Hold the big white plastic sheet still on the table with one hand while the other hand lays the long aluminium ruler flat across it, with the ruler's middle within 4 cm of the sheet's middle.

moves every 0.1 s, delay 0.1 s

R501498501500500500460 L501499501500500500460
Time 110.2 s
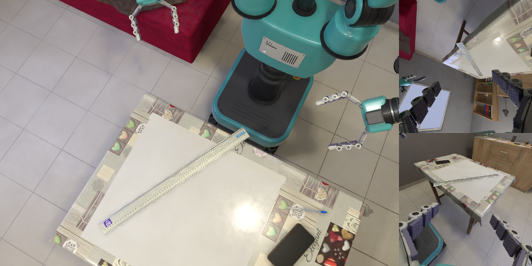C572 R464713405518554418402512486116e514605456 L586697320424565500529534410116e629598403

R501500498500500500460 L498500500498502499460
R501502495501501500460 L493503499495504498460
R500506487501501501500 L482509496490509496460
R499511479502502501500 L470515493483515494483
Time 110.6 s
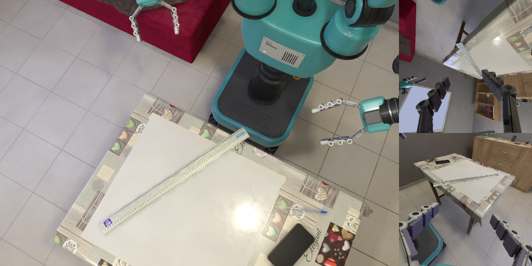C572 R464713404518555418402512487116e514605455 L584698320425566500527531409069e629598403

R499514472503502502500 L460519490478520492500
R499516468504503502460 L455521489475523491500
R500516467504503502460 L453521489474524491500
R500516467504503502460 L453521490474525491500
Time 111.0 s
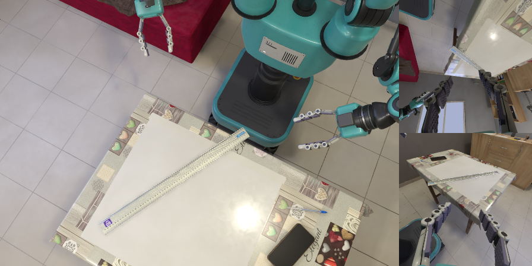C572 R463718394515558420401511490069e512606452 L571705317431572500507506400067e627598398

R499515467503503502460 L453520490474526491500
R499514467503503502462 L453520489474526491500
R499514467503503502500 L453519489474527491500
R499514467503503502500 L453519489474527491500
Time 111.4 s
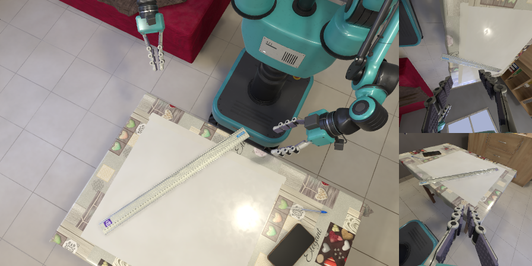C572 R463724383511561422401510493000e509608446 L556712313439579497477478405067e622600391

R499513467504503502500 L452519489474528491500
R499513466504503502500 L452519489474529491500
R500513466504503502500 L452518489474529492500
R499513466503503502500 L452518489474529492500
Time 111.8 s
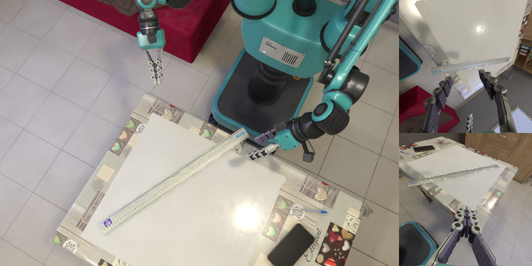C572 R462729372507565424400508497000e507610440 L539719309445583492446457428067e613603384

R499513466503503502500 L452517489474530492500
R499512466503503502500 L452517489475530491500
R499513466503503502500 L452518489475531491500
R500513466503503501500 L452518489474531491500
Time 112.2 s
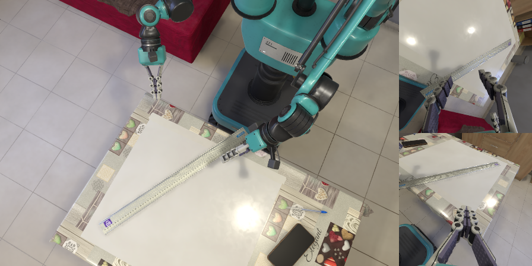C572 R461734360504568427400506501000e505613432 L523726305450585485422448465067e604608378

R500514467503503501500 L452519489474531492500
R500515467504503502500 L452519489474531492500
R499516467504503502500 L453520489474531492500
R499517468504503502500 L453521489474531491500
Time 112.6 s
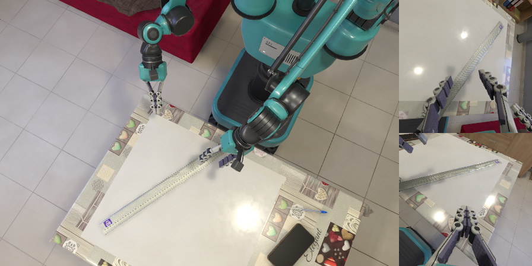C572 R461740349500571430400504504000e504616425 L507733301452585477412453510067e593615373

R499519469503502502500 L454522489474531491500
R500521471503502502500 L455524489474531491500
R500523474503502502500 L459526489474530492500
R500523478503503502500 L464528489475529492500
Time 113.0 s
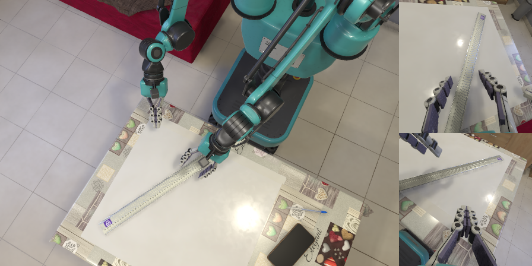C572 R460746340498574432400503506000e503621417 L493740298451582471418469548067e582624370

R500522483503503501500 L472527491478525493500
R500519488502502501500 L480525493482521494500
R500515492502501501500 L487520496486516496500
R501510495501501501500 L493514497491511497500
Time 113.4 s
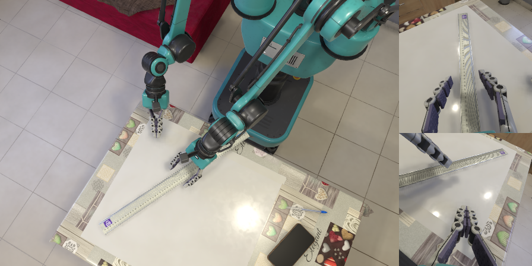C572 R460755333494576435400501510000e501627410 L481750294448578465437494578067e573634366

L497508499494506499500
hold
R501499500 L501500500499501500500
L501498500
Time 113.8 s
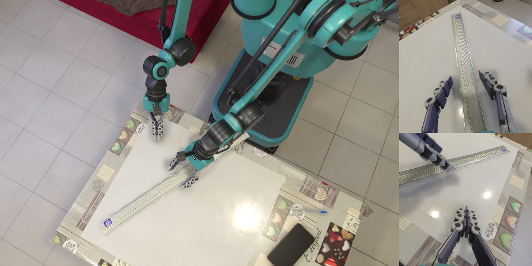C572 R460757332493576436401500510000e501630408 L480754294447576463443500582067e571638365

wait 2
R501498501
hold
R502497501 L502497501
R502496501 L502496501
R502496501
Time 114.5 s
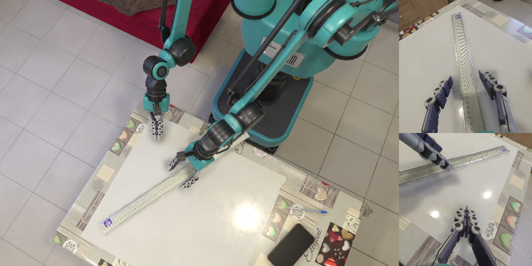C572 R460757332493576436401500510000e501630408 L480754294447577464444500583067e571638365

hold
hold
L501498500
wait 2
R501499501
R501501501
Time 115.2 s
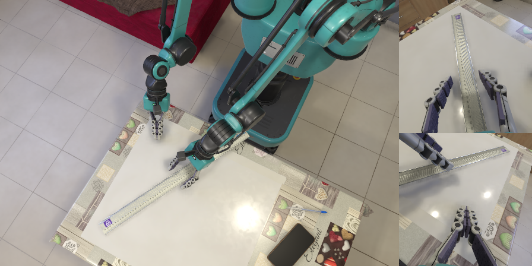C572 R460756332493576436401500510000e501629408 L480753294447577464444500583067e571638365

R501502501
R501503500
R501502500
R501502500
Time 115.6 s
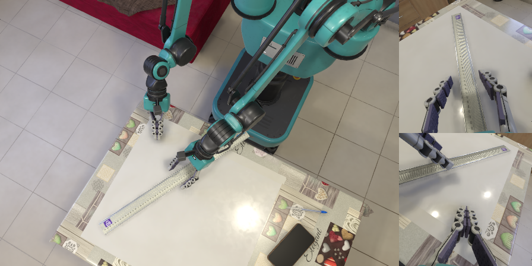C572 R460757332493576436401500510000e500630408 L480753294447577464444500583067e571638365

hold
hold
L500501500
L500504500
L500508500
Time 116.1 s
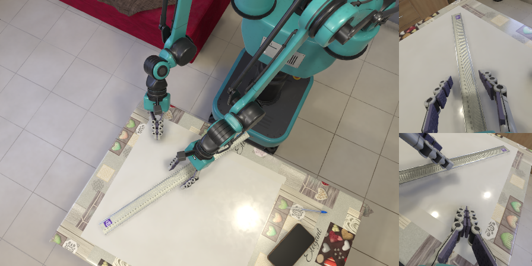C572 R460757332493576435401500511000e500630407 L480753294447577464443500583067e571638365

L500509500
R501501500 L501508500
L501505500
L501502500
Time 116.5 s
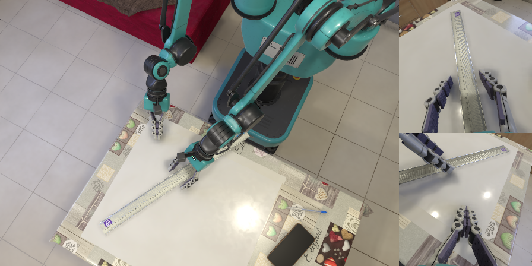C572 R460757332493576435401500511000e500630408 L480757294447577463444500583067e570640364

L501500500
hold
L501499500500500500460
L501498500500500500460
L501498500500500500460
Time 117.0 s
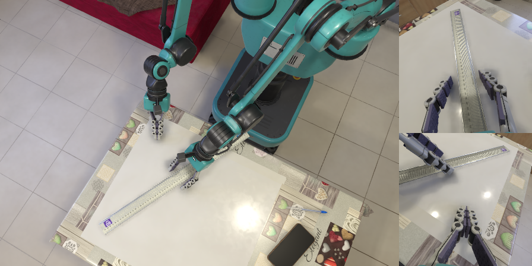C572 R460757332493576435401500511000e500630408 L480757294447577464444500583067e570641363

L501498500500500500460
L501500500500500500460
L501500500500500500490
L501498500500500500490
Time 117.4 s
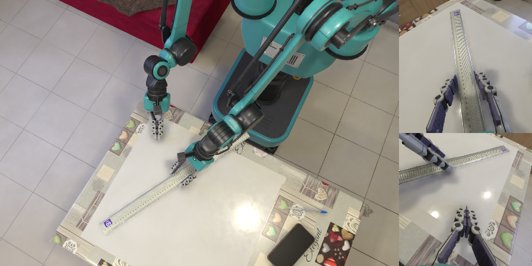C572 R460757332493576435401500511000e500630407 L480757294447577464444500583044e570641364

L501495500500500500490
L501490500
L501485500
R501500500 L501484500
L501485500
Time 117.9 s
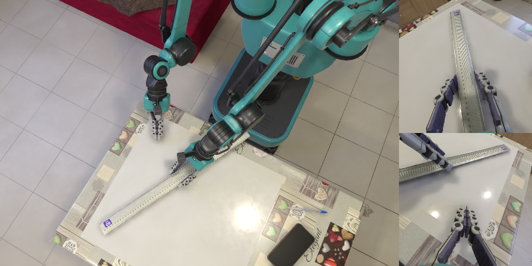C572 R460757332493576435401500511000e500630408 L480755294447577464444500583044e570639364

R501501500 L501488500
hold
hold
hold
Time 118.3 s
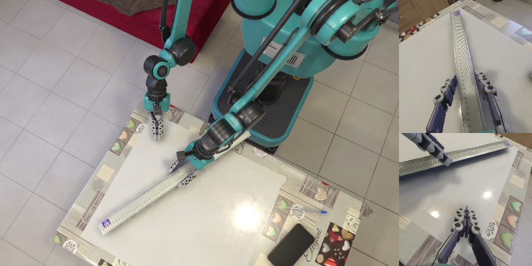C572 R460757332493576435401500511000e500630408 L480751294447577464444500583044e572637365

hold
L502498496
L504498490
L507498480
L509498472
